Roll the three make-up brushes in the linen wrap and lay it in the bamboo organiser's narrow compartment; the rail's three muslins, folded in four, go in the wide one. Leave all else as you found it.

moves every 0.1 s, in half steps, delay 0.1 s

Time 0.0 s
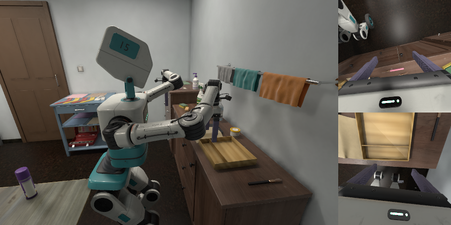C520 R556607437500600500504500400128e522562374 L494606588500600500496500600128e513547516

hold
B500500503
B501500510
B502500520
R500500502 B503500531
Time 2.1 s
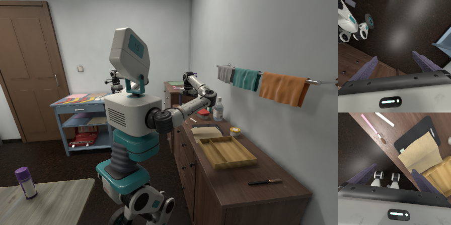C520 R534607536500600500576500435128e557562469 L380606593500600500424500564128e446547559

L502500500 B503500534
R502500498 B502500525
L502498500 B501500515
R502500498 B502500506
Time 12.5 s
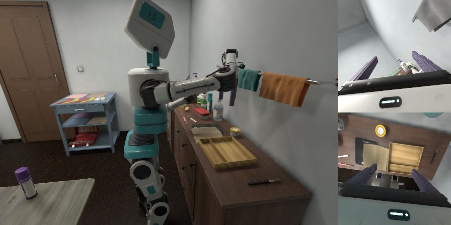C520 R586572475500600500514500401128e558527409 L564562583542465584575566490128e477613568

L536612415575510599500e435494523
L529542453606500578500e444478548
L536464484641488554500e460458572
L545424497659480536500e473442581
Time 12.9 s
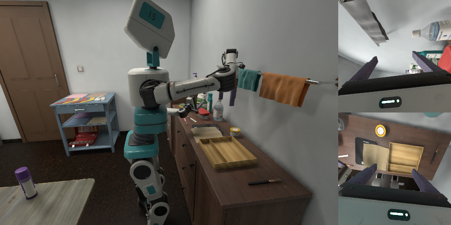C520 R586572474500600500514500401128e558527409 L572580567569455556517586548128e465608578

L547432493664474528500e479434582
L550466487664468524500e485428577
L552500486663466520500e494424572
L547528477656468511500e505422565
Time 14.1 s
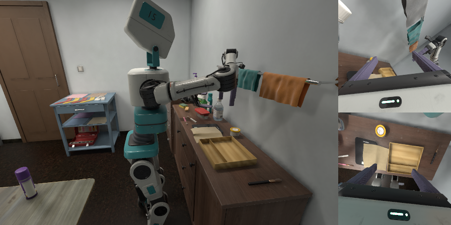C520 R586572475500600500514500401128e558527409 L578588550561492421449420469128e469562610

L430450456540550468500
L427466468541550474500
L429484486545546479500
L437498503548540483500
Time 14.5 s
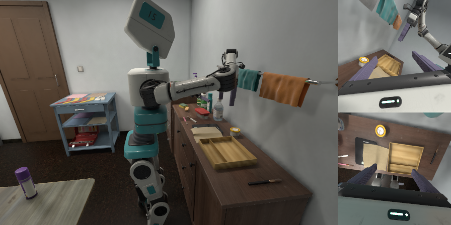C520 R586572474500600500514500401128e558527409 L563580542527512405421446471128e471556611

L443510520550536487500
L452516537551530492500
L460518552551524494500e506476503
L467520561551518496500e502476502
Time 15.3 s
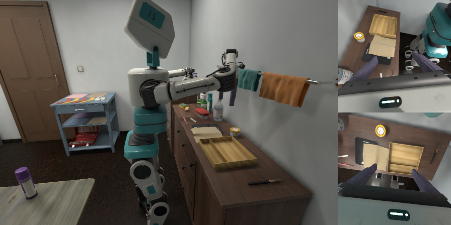C520 R586572474500600500514500401128e558527409 L546587564502576435408476470128e471548612

L496540554540500504500
L499544546536498504500e506496501
L500548540534498504500e506494501
L500546536532498504500e506494501
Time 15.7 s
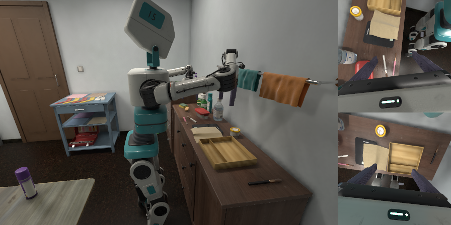C520 R586572475500600500514500401128e558527409 L545596576499592460409483463128e472547612

L503544528528500501500e506496501
L503540527524500501500e506498501
L501534524522500500500e504498500
L502528522520502498500
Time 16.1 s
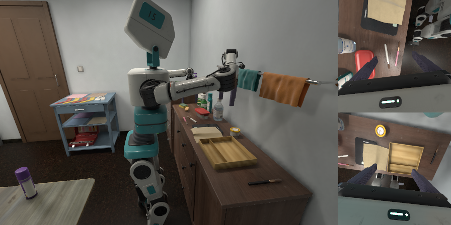C520 R586572474500600500514500401128e558527409 L545606582498598480409490459128e474546612

L502524520518502498500
L502520518516502500500
L502518514512502499500
L503514512510500499500
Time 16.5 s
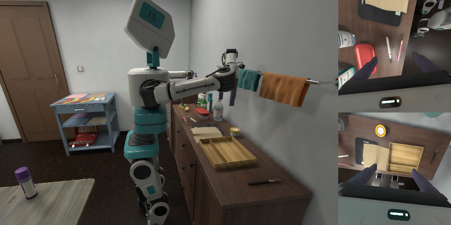C520 R586572475500600500514500401128e558527409 L546611586499600493408496460128e475547612

L501510510510500499500
L501508508508502499500e500494502
L501504506
hold
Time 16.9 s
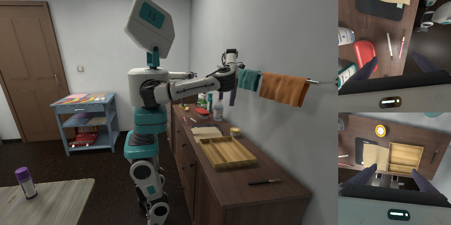C520 R586572474500600500514500401128e558527409 L546613589500600499408500461128e475546612

L500502500
L500502500502500500500
hold
hold
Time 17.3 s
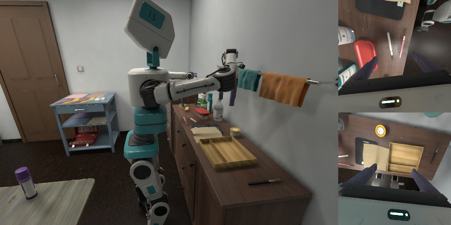C520 R586572475500600500514500401128e558527409 L546613589500600500408500461128e475546612

R502514482500500500491e496498477 L502506500500500500491
R506528462500500500477e493494455 L506512501500500500478
R508538445e490496443 L508518499
R509546437500502500464e487502436 L508522499500500500464
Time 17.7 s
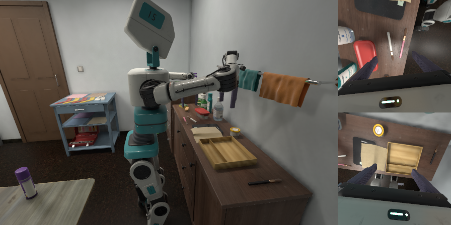C520 R587576469500600500514500401128e557526400 L547615589500600500408500461128e476547612

R509550435 L508524499
R509548435500500500474 L508522499498500498480
R511550435 L508522499
R511548435500500500487 L508522501500500500486
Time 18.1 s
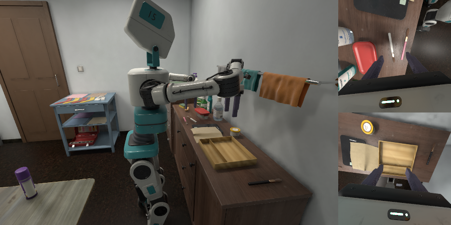C520 R589587454500600500513500401077e554531387 L549620589500600500408500461079e478548612

R511548435 L506524501
R511548435500502502486 L506524501500500500486
R513548437 L506522499
R513548435498500500486 L504522498500500500486
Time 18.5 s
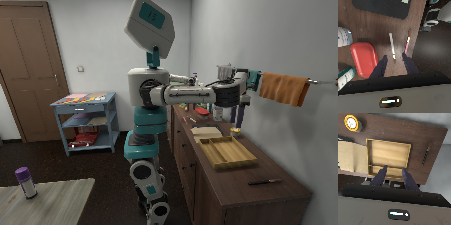C520 R591598440500600500512500401050e549537376 L551625589500600500408500461050e480550611

R513548435 L504524498
R513548435 L504524500
R515546435 L504524500
R519544434 L502524500
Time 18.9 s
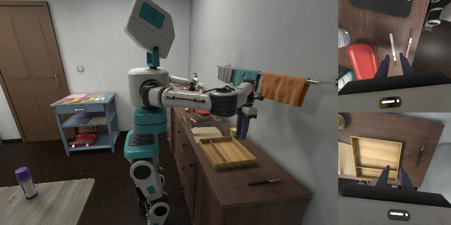C520 R594609425500600500513500401036e544542368 L552631589500600500408500461036e481551611

R526540432 L502524500
R528538433e486506482 L502524500
R530536433 L502524500
R531536435 L502524500
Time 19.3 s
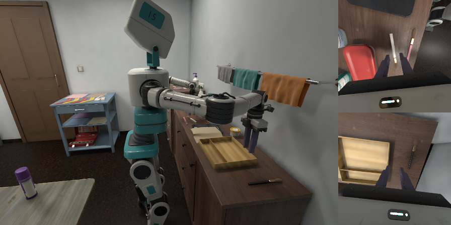C520 R600618410500600500513500401036e541545364 L552636589500600500408499461036e482553610

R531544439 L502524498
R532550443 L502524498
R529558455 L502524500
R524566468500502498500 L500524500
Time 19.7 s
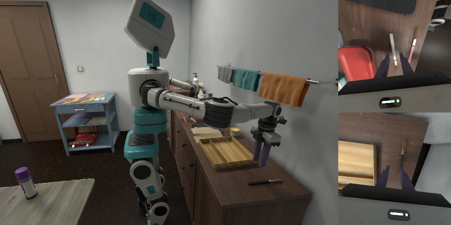C520 R607628397499600500513500401036e541549365 L553641588500600499408500461036e484554610

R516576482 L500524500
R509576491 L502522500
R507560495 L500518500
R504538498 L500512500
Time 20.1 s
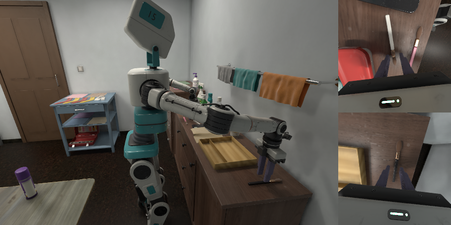C520 R610644393499600500512500401036e543556368 L553647588500600500408500461036e484556609

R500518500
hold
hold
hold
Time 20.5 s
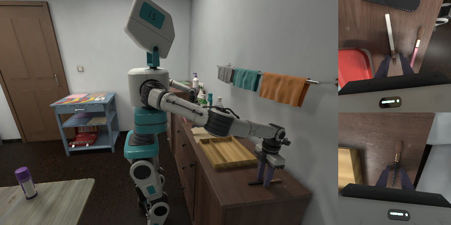C520 R610648393500600500512500401036e543557369 L553648588500600500408500461036e485556609

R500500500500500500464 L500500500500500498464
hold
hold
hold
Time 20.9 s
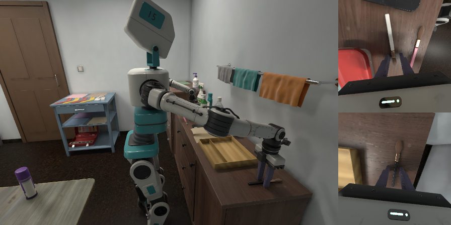C520 R610648393500600500512500401030e543557369 L553648588501600500408501461036e484556610

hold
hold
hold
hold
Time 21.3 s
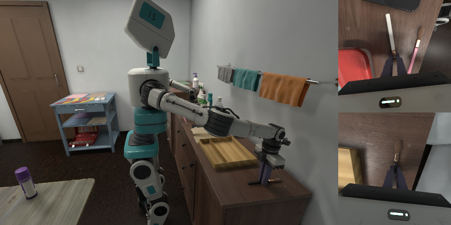C520 R610648393500600500512500401011e543557369 L553648588501600500408501461013e484556610

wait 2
R500484500 L500480498
R500466502 L500458498
R500452502 L498442496500498502500
R498448504 L497440490500494502500
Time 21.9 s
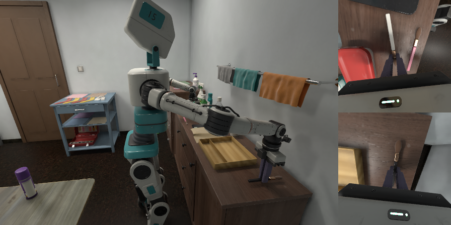C520 R610641393500600500512500401011e542554367 L553640588501600500408500460013e483554610

R495446508 L500456486500484500500
R493448511 L500474482500474500500
R486454521 L501482474500472502500e510492499
R478464534 L502484466500472500500
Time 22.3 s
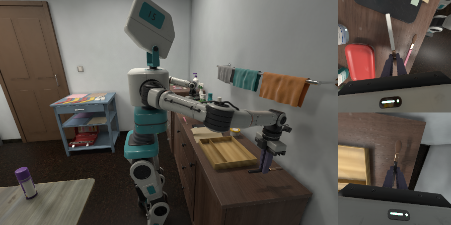C520 R608630396500600500512500401011e541550365 L553632583500600500416500446013e483552610

R475472540 L502484460500472500500
R473476541500498502500e498486498 L503486456500472500500
R473480545e500486500 L503488452498472500500
R471484547e500490500 L504488448498470500500
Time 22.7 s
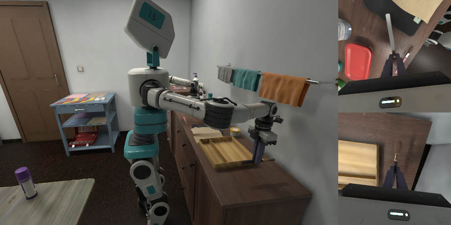C520 R602624406500600500513500401011e541547364 L553629574501600500430500428013e487552609

R473488547 L504490446500470502500
R473490547 L504490446500472502500
R474492549 L504492448500472500500
R474494549 L504496448498472500500
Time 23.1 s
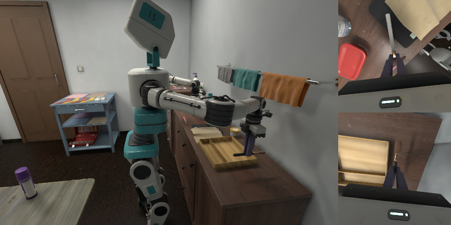C520 R596622416500600500513500401011e542546365 L554627562500600500448500415013e494553607

R474498549 L506498450498472500500
R476500550 L506500450500470500500
R476502552 L508502443500470500500
R478500550 L509504437500472500500
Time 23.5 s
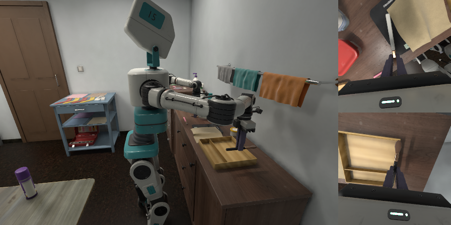C520 R591622428500600500513500401011e545546369 L555627550500600500469500405013e502556603

R478500550 L510506433500472500500
R478502552 L510508433500472500500
R478502552 L509512435500470500500e544512467
R480502552 L507514438498470498500e540508466
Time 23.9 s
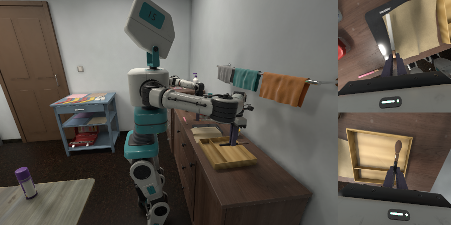C520 R586622439500600499513499401011e549547375 L557629535500600500491500400013e513559595

R480502552 L508516447498472498500e532514469
R480502552 L507520456498474500500
R482504552 L504534466500480500500
R482504552 L503546474500488500500
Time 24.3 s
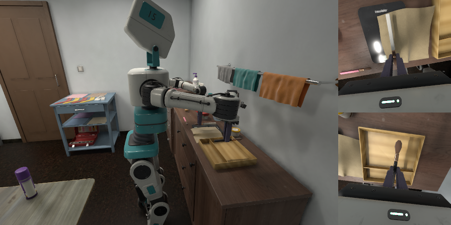C520 R582623451500600499513499401011e553548382 L559634525500600500510500401013e519563589

R487502541 L502542484500494500500
R493500525 L501532492
R497500512502500500500e503492506 L500516496
Re500494500
